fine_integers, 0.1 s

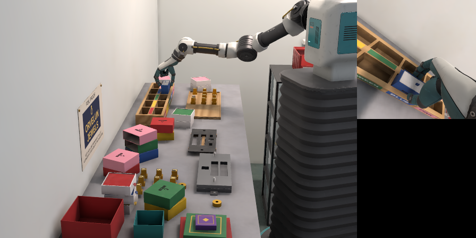R 505 -651 94, -1 -1 -100, 94 -34 0, 44, tips 15 18 124, 23 76 125, 6 76 125, -10 40 61, -21 39 55. Base. Camera 1062 1611 738, -25 -91 -34, -96 27 0
50454,-65090,9399,25750,17984,-134,4370,1508,1758,12438,2330,7625,12547,604,7632,12533,-992,4032,6135,-2132,3891,5537,0,0,0

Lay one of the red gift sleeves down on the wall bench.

50443,-65095,10454,25752,17985,-136,4426,1522,1726,12439,2328,7700,12550,600,7711,12540,-992,4032,6335,-2132,3891,5737,-2,-1,1
